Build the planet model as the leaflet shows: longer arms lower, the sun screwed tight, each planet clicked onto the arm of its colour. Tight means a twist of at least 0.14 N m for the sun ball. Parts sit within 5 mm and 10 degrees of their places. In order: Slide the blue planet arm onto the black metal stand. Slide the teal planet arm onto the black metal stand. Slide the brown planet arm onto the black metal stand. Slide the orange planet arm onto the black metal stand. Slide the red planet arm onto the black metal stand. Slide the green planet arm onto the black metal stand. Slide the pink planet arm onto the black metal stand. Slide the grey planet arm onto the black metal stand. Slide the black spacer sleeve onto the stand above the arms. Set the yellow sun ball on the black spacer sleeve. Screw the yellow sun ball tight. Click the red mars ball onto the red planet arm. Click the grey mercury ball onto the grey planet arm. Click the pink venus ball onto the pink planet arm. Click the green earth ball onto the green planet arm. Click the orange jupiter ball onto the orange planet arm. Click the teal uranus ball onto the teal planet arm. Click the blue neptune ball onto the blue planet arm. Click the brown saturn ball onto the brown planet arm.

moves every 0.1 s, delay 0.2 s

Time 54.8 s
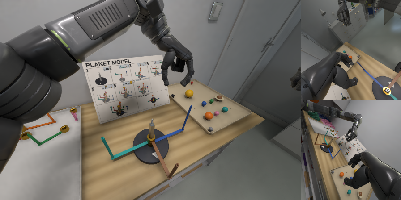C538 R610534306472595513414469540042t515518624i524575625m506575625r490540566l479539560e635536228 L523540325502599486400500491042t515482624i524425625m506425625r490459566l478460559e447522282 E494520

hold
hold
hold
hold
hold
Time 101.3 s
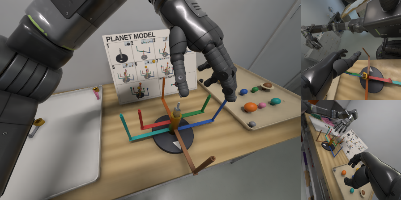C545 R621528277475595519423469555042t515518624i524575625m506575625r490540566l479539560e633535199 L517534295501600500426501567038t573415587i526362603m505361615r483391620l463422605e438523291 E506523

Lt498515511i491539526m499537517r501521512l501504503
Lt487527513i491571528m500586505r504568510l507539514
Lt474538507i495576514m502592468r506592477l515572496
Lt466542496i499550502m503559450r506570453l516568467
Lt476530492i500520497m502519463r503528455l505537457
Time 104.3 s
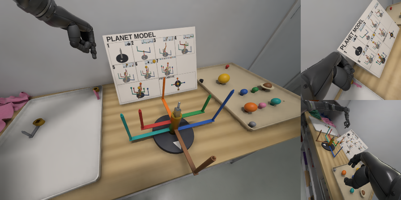C545 R622528277475595519423469555042t515518624i524575625m506575625r490540566l479539560e633535199 L445535344506600499474500403000t521456580i518452625m506456575r490460566l478461560e389521268 E506523

L459513526500468500500
L465524522500472500500
L474537516500479500500
L485543509501487500500
L493547503
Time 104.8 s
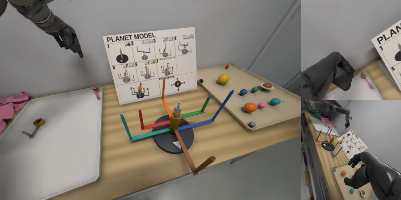C545 R622528277475595519423468555042t515518624i524575625m506575625r490540566l479539560e633535200 L425540358507600502529500404000t521456580i518452625m506456575r490460566l478461560e390521270 E506523

L498546500e490518498
L499546499e492515499
L500543499500500500500e494513498
L499533499e496511500
L500523499e498509501
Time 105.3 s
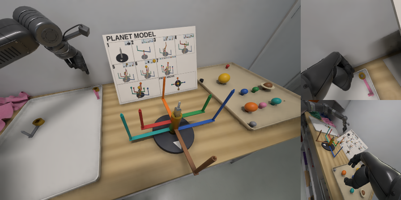C545 R622528276475595519423469555042t515518624i524575625m506575625r490540566l479539560e634535199 L421563360507600503540500408000t521456580i518452625m506456575r490460566l478461560e386529269 E506523

L499510499
L500504499
hold
hold
hold
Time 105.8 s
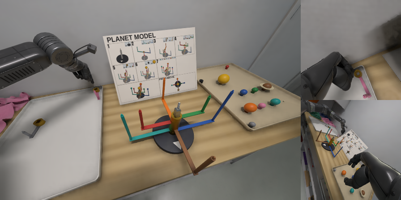C545 R622529277475595519423469555042t515518624i524575625m506575625r490540566l479539560e634536199 L421574361507600503540500408000t521456580i518452625m506456575r490460566l478461560e384534270 E506523

L500504498
L500511498
L499517497
L499519497500499500500
L500517497
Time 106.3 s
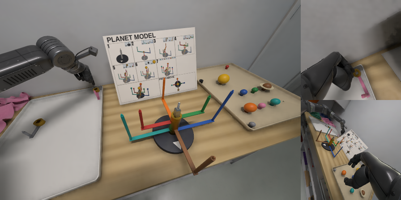C545 R622529277475595519423469555042t515518624i524575625m506575625r490540566l479539560e634536199 L422577360507600503540500408000t521456580i518452625m506456575r490460566l478461560e384535270 E506523

L500514498
L499509499500500500500
L499506499
L499504499
hold
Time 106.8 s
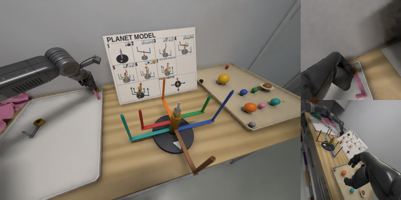C545 R622529277475595519423469555042t515518624i524575625m506575625r490540566l479539560e634536199 L422584360506600503541500409000t521456580i518452625m506456575r490460566l478461560e383538270 E506523

hold
L498502496i499501500
L497501493
L496500491
L496497491i500501500
L496497490
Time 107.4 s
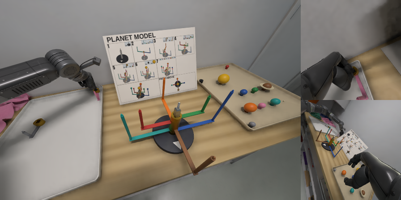C545 R622529277475595518423469555042t515518624i524575625m506575625r490540566l479539560e633536199 L421585359506600503541500409000t521456580i517453624m506456575r490460566l478461560e382538269 E506523

L496497490i500501500
L495496489
L495493489i500499500
L495487491
L497480493i500501500e498491495
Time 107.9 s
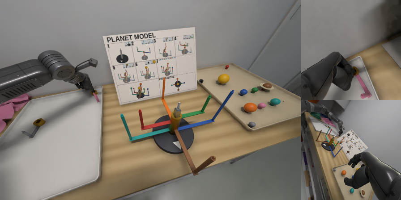C545 R622529277475595519423469555042t515518624i524575625m506575625r490540566l479539560e634536199 L419584354506600503541500409000t521456580i517453624m506456575r490460566l478461560e379539265 E506523

L498474494
L500470494i500501500
L501467494i500499500
L501467493
L501473494
